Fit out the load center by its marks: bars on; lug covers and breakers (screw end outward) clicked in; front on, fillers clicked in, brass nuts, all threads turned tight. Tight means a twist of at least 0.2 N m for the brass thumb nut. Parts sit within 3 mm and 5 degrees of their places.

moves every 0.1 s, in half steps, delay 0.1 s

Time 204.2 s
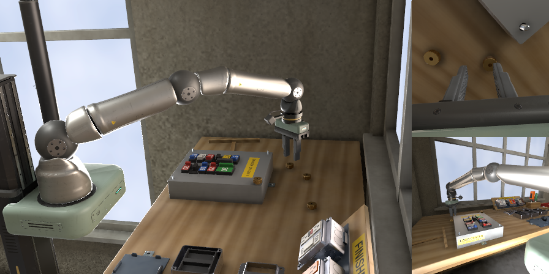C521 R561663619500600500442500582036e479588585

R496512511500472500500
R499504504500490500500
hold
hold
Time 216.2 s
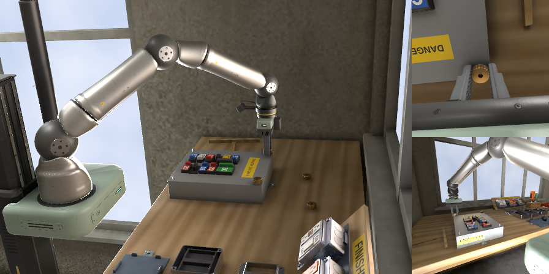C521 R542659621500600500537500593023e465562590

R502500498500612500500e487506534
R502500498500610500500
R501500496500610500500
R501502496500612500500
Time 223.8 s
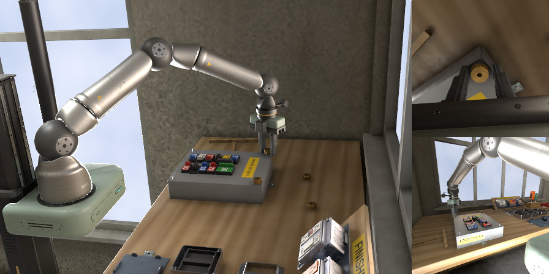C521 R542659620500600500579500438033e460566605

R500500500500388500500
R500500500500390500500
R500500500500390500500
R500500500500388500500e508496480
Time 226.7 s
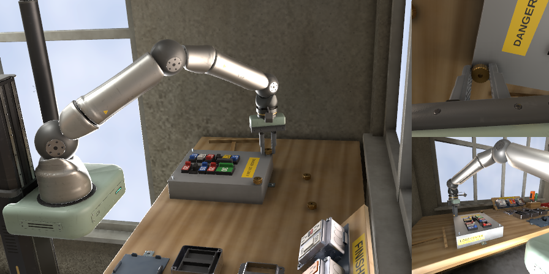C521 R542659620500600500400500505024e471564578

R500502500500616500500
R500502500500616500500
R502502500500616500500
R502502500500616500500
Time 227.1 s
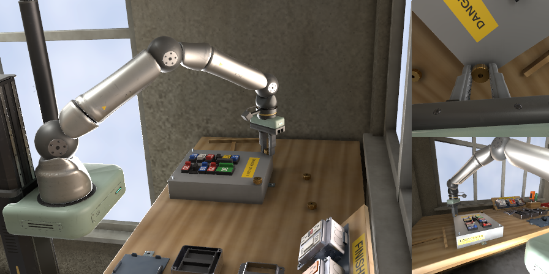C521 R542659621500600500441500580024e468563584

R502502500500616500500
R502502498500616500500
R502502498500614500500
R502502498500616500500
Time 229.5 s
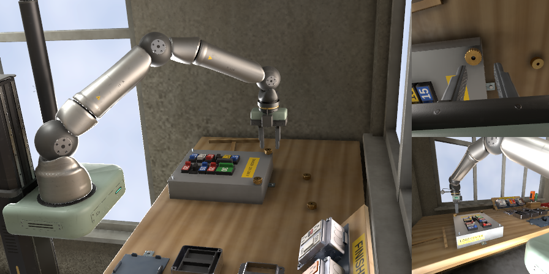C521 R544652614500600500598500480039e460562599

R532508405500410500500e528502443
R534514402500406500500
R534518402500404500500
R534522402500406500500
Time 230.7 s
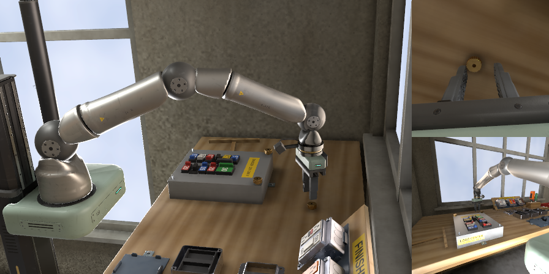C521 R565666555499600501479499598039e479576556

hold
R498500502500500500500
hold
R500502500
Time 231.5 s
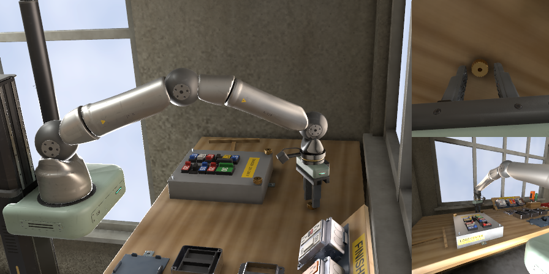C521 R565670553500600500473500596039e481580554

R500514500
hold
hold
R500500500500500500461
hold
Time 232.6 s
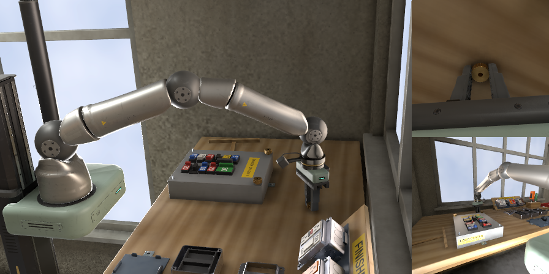C521 R565674553500600500473500596023e481581554

R462420512500466500500
R432424519500442500500
R408434526500422500500
R394452531500410500500
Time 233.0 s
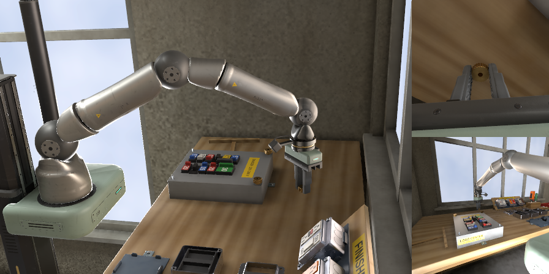C521 R557659556500600500450500587023e474564554

R391468534498404502500
R389476535498402502500
R389484535500404502500
R386490533500404502500
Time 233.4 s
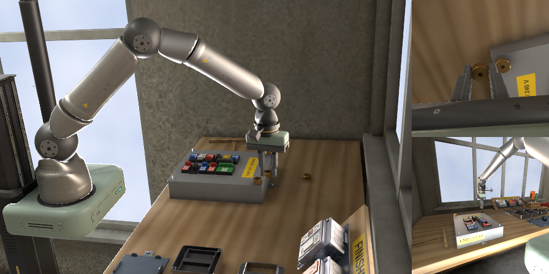C521 R533651563500600499405500532023e457544551

R389494535500404500500
R389496535500404500500
R389500535500404502500
R389504535500402502500
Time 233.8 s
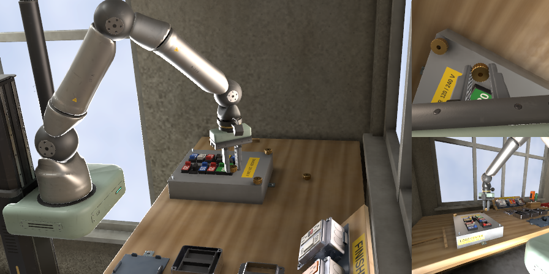C521 R508649571501600500409501459023e442532549

R389506535500404502500
R391508534500404500500
R397512533500408500500
R404514529500418502500
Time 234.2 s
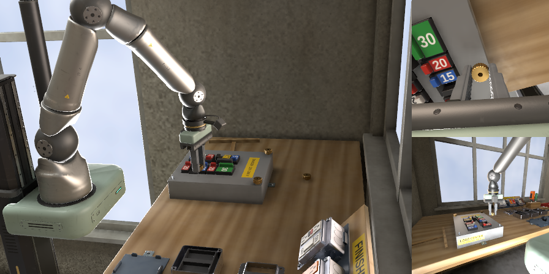C521 R483650579501600500461500408023e429525549

R425514523500436502500
R450514515500456502500
R475510508500478500500
R495504503500492500500
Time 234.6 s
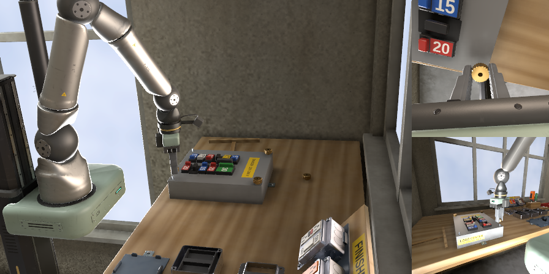C521 R466654583500600500511500401023e423523550

R500500500
hold
R500500500500502500500
R500508500
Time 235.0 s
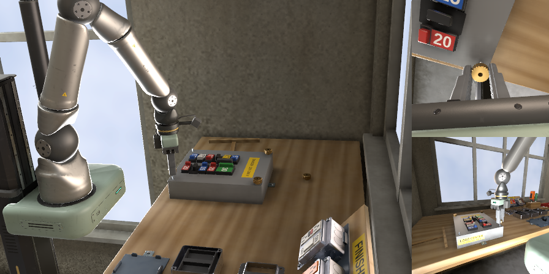C521 R465654584500600500515500401023e423523550

R500518500
R500520500
R500516500502502500500
R500510500
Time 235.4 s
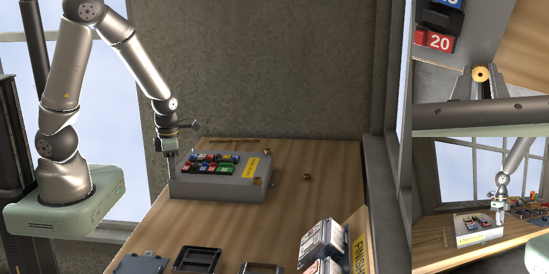C521 R465657584500600500514500401023e426524550

R500502500500500500500
hold
hold
R500502500500530500500
R500502500500564500500
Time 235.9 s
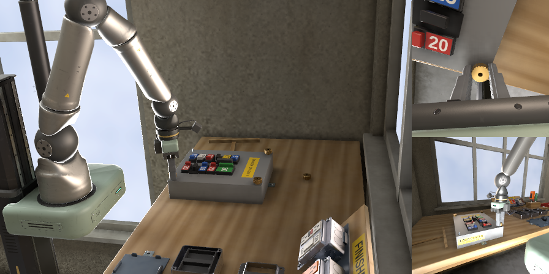C521 R465658584500600500513500401023e427524550

R500502500500590500500
R500502500500608500500
R500502500500614500500
R500502500500616500500
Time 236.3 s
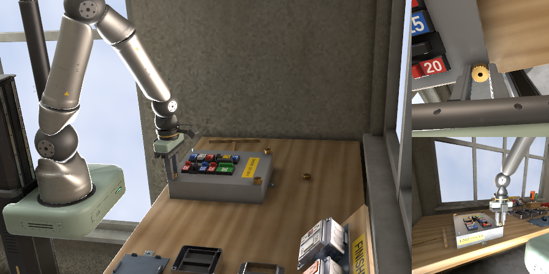C521 R465658584500600500452500412023e425523554

R500502500500618500500
R500502500502618500500
R500502500502616500500
R500502500500616500500
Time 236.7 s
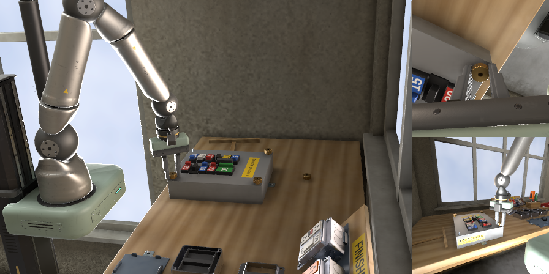C521 R465658584500600500402500482023e423523559

R500502500500618500500
R500502500502618500500
R500504500502616500500
R500504500500616500500
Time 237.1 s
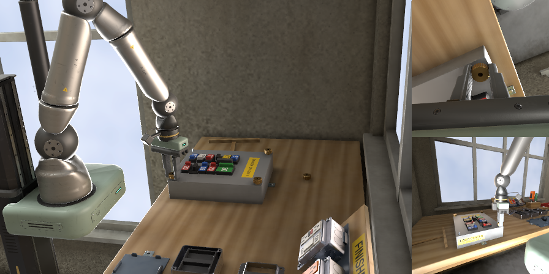C521 R465658584500600500424500565023e422522563

R500504500500618500500
R500504500500618500500
R500504500500618500500
R500504500500616500500
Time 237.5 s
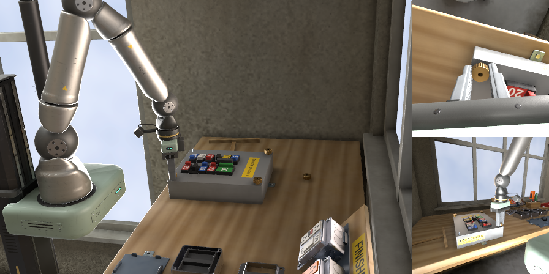C521 R465658584500600500502500600023e421522567

R500504500500616500500
R500504500500618500500
R500504500500618500500
R500504500500616500500
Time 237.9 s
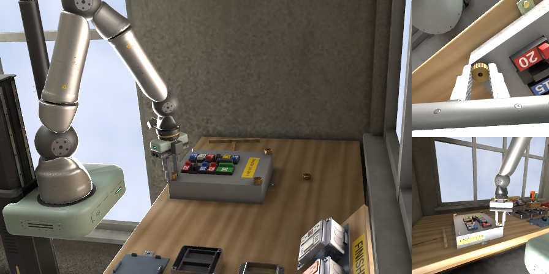C521 R465658584500600500579500561023e420522570

R500504500500616500500e493502526
R500504500500618500500
R500504500500618500500
R500504500500614500500
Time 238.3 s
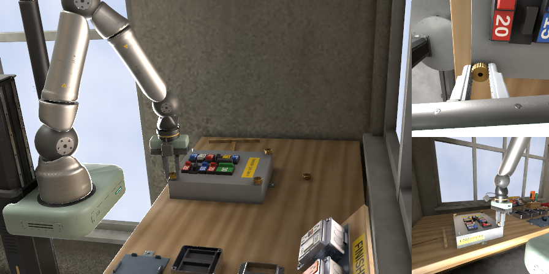C521 R465658584500600500597500477023e418523575

R500504500500598500500
R500504500500576500510
R500504500500542500500
R500502500500514500500
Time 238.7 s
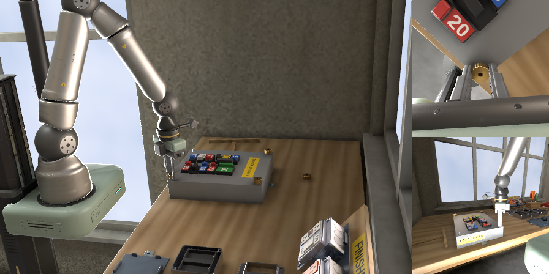C521 R465658584500600500557500418033e417523579

hold
R500500500500496498500
R500500502500476500500
R500500502500452500500
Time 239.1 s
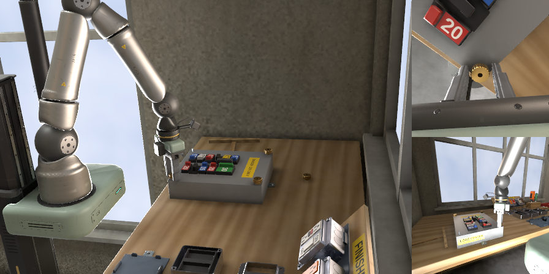C521 R465659584500600500553500415033e417523579

R500500500500424500500
R500500498500400500500
R500500500500390500500
R500500500500388500500
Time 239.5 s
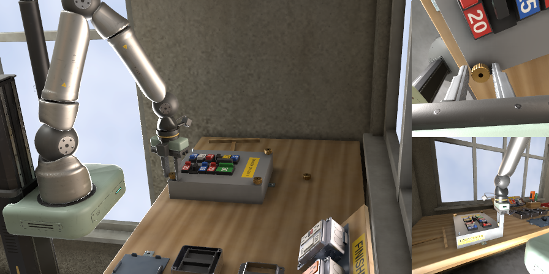C521 R465659584500600500590500456033e418523576

R500500500500390500500
R500500500500390500500
R500500500500388500500
R500498500500390500500
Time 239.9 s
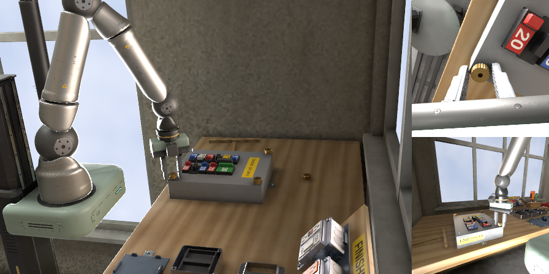C521 R465659584500600500592500539033e419523572

R500500500500390500500
R500500500500388500500
R500500500498388500500
R500500500498390500500
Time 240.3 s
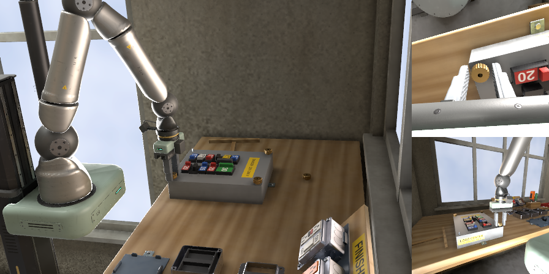C521 R465658584501600500531500595033e420522568

R500500500500390500500
R500500500500390500500
R500500500500388500500
R500500500500388500500
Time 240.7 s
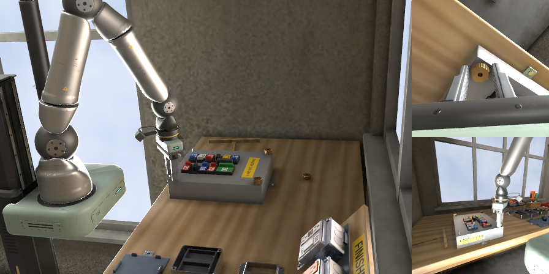C521 R465658584501600500449500586033e422522565

R500500500500390500500
R500500500498390500500
R500500500498388500500
R500500500500392500500
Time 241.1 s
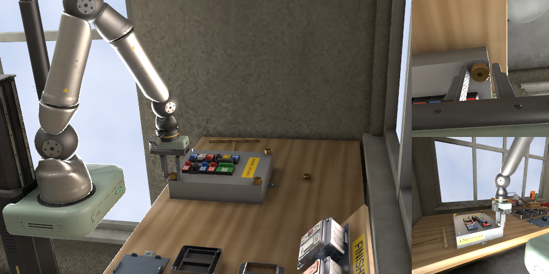C521 R465658584500600500401500517033e423523561

R500500500500414500500
R500500500500440500467
R500500500500466500500
hold
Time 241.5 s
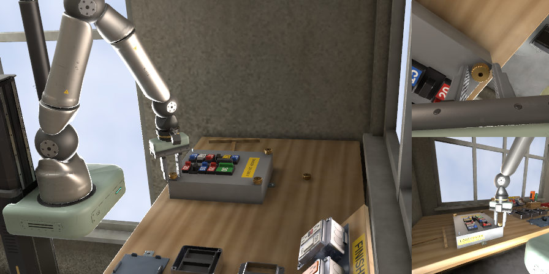C521 R465658584500600500410500457033e424523558

hold
hold
hold
R502500500500524500500
R502500500500552500500
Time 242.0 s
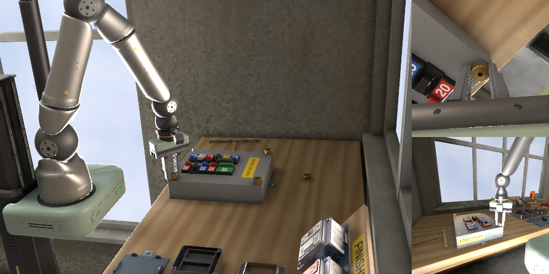C521 R465658584500600500415500448023e425523557

R500500500500580500500
R500500500500602500500
R500500500500610500500
R500500500500610500500
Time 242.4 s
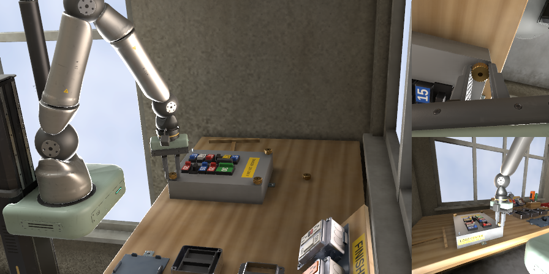C521 R465658584500600500400500503023e424523560

R500500500500610500500
R500500500500612500500
R500500500500612500500
R500500500500610500500
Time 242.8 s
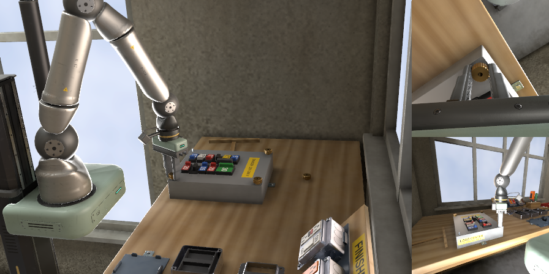C521 R465658584500600500437500578023e422522564

R500500500500610500500
R500500500500612500500
R500500500500612500500
R500500500500610500500
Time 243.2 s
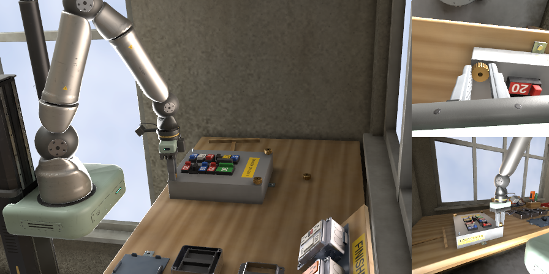C521 R465658584500600500517500598023e421522567

R500500500500610500500e491500524
R500500500500612500500
R500500502500612500500
R500500502500610500500
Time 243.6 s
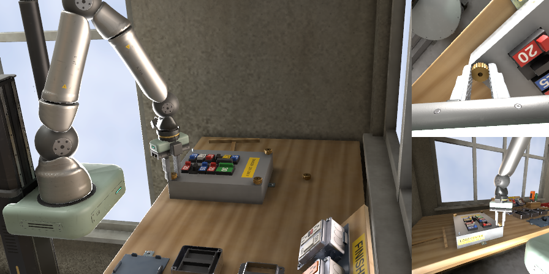C521 R465658584500600500586500551023e419523572

R500500502500610500500
R500500502500612500500
R500500502500610500500
R500500502500606500500
